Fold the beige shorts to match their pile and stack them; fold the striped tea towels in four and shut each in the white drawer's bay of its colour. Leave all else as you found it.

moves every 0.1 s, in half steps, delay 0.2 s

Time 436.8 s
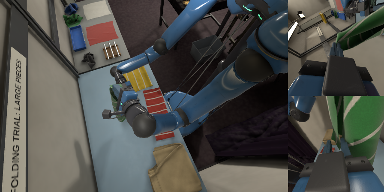C566 R475688320545514412411500455031e520659401 L465626317446535577469577444002e541668294

R501500497
hold
hold
R502500499500500500493
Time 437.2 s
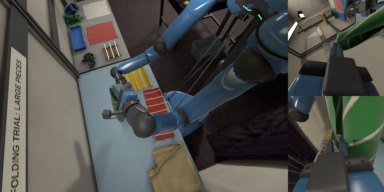C566 R475688319545514412411500455020e520659401 L465626317446535577469577444002e541668294

hold
hold
hold
R500498500500500500494
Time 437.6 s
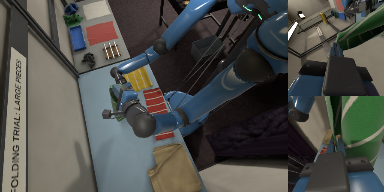C566 R475688319545514412411500455013e520659400 L465626317446535577469577444002e541668294

R500498500500500500494
hold
hold
hold
